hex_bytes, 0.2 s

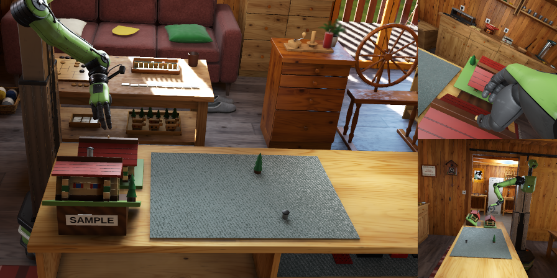R -277 833 1553, 19 96 -19, 4 -20 -98, 32, tips 15 24 124, 24 70 125, 7 70 125, -10 40 66. Base. Camera 1036, 4 49 87, 100 -8 0

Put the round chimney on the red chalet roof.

8078037DC7EE7FB7F7AA7800800800800800800800800800800800800800800800
